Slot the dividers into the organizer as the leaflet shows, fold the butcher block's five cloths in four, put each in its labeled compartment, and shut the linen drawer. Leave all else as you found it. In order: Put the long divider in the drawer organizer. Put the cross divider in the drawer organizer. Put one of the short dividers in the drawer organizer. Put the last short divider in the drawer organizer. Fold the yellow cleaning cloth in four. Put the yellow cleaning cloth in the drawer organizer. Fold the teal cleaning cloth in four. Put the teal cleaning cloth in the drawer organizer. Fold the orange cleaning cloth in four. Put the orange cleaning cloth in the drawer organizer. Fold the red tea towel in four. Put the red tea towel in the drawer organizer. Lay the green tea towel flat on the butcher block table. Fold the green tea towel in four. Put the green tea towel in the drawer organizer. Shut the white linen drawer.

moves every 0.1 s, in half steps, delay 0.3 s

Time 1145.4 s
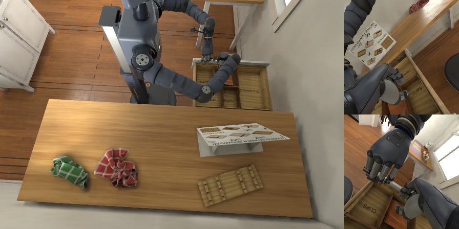C573 R583737419494600502506498600022t515528624i521565625m504565625r487566622l473568609e538678333 L556737431507600497506502600023t515472624i521434625m504435625r488434622l472432609e524710524

B437500500
B443500500
B450500500
B458500500
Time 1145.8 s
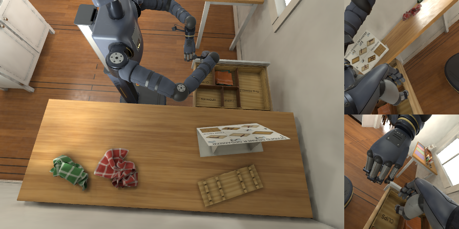C573 R554737421495600502506498600022t515528624i521565625m504565625r487566622l473568609e509678335 L527737433507600497506502600023t515472624i521434625m504435625r488434622l472432609e495710526

B466500500
B476500500
B486500500
hold
